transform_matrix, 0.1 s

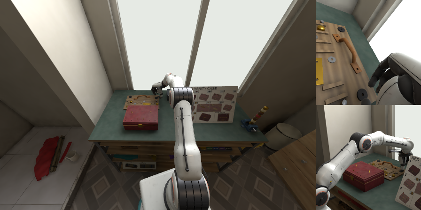R 854 -121 34, 2 1 -100, 91 41 2, 17, tips 24 39 154, 24 94 157, 9 62 106, -14 57 93, -30 55 85. Base. Camera 22 131 709, 70 -22 -68, -30 -95 0
matrix: -0.408 0.913 0.021 0.854 0.913 0.408 0.010 -0.121 0.000 0.023 -1.000 0.034; gripper: 0.017; thumb: 0.024 0.039 0.154; index: 0.024 0.094 0.157; middle: 0.009 0.062 0.106; ring: -0.014 0.057 0.093; little: -0.030 0.055 0.085
base: 0.000 0.000 0.000

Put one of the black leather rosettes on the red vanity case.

matrix: -0.408 0.913 0.020 0.855 0.913 0.408 0.010 -0.120 0.001 0.023 -1.000 0.033; thumb: 0.024 0.040 0.154; index: 0.024 0.094 0.156; little: -0.031 0.056 0.085
